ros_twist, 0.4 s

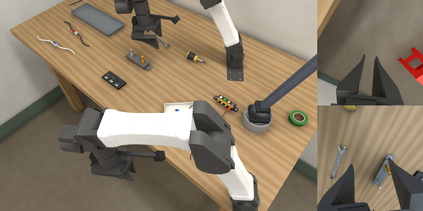R 398 -297 118, -9 -3 -100, 3 100 -4, 75. L 395 291 107, -3 3 -100, 6 100 3, 22. Camera 251 514 773, 12 -58 -81, -99 -14 -5

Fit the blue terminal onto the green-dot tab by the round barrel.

right_twist: {linear: {x: 0.000, y: 0.000, z: 0.000}, angular: {x: 0.00, y: 0.00, z: 0.00}}
right_gripper: {position: 0.075}
left_twist: {linear: {x: -0.058, y: -0.164, z: -0.011}, angular: {x: 0.03, y: -0.06, z: -0.17}}
left_gripper: {position: 0.018}
